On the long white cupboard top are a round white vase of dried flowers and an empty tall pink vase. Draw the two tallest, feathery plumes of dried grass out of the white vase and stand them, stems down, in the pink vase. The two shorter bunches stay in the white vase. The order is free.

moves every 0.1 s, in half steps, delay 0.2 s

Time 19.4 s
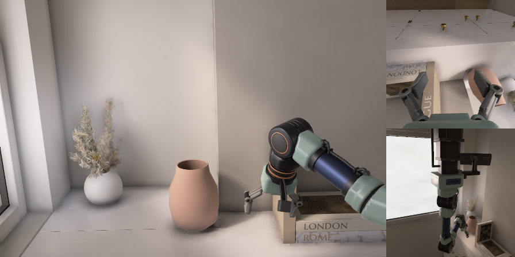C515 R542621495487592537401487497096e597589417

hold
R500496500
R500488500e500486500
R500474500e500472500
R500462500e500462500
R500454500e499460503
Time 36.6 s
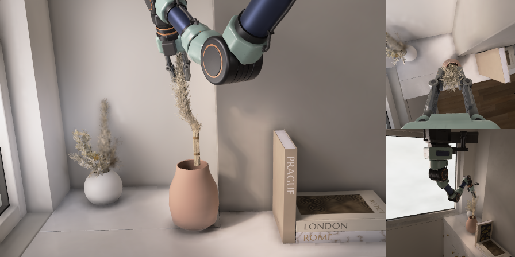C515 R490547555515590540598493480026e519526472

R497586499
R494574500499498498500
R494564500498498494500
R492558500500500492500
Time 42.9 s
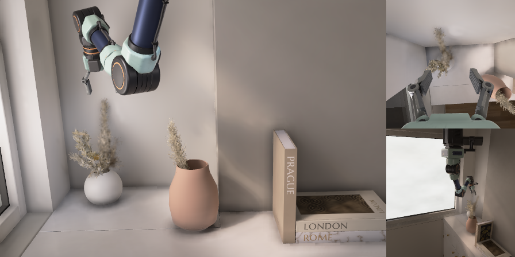C515 R426561599504594533600497496081e463538522

hold
hold
hold
hold
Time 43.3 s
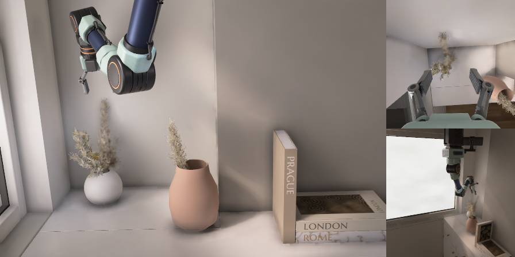C515 R424561601504594533600497496081e461538524

R499510504500500500471
R499522509
R497542516500498500500
R494562521500496500500
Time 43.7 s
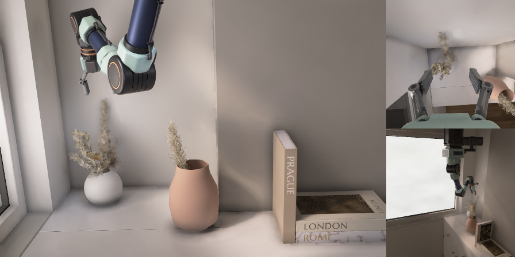C515 R424563601504594533600497496076e461538524

R496574526500496500500
R494580529501496502500
R495572531501496502500
R496560528501496502500
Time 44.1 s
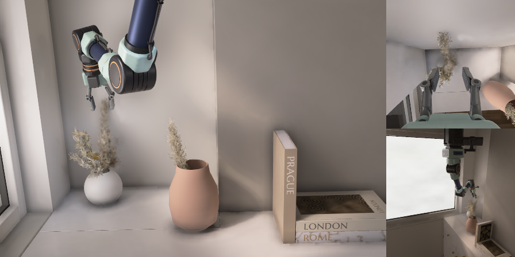C515 R423577606504595532600497498052e461537524

R497544530
R498534528
R499528532
R501526531
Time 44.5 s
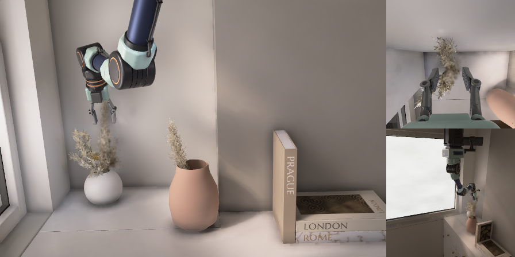C515 R422589612503595532600497500052e461535528

R500520527
R500514519
R499508511
hold
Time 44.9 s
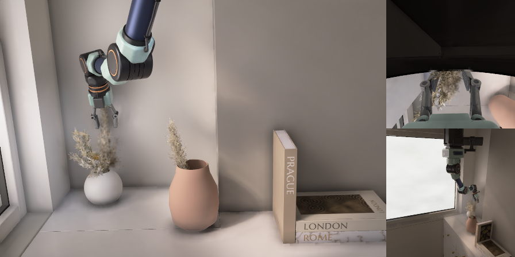C515 R422594619502595533600498500052e459531533

hold
R502500499500500500470
hold
hold
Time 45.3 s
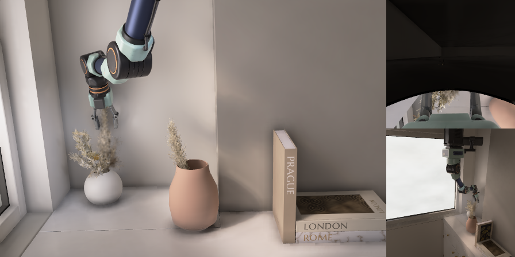C515 R422595619502594533600498500052e458530535

hold
hold
hold
hold
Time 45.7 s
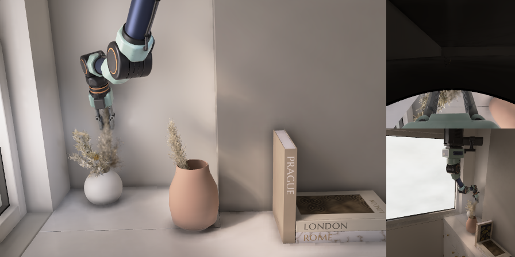C515 R422595619502595533600498500024e459530535

R500498500500500500496
hold
R500500500
hold
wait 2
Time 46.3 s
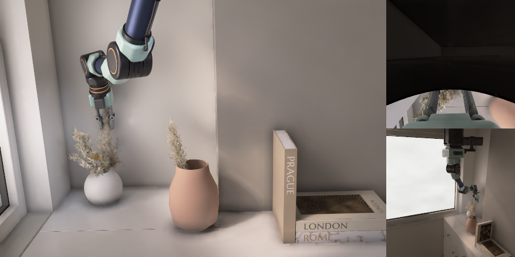C515 R422594619502595533600498500024e459530534

R500490500502500499500
R499476498504500501500
R499464496506500500500
R501454496508500500500
R500442494511500501500
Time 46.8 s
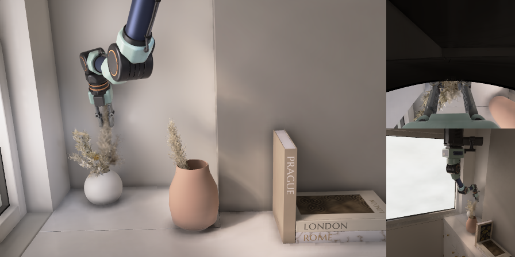C515 R422591619502594535600498500024e459531533

R501430489513500502500
R503428482513500502500
R504424478515500502500
R506422471517500501500
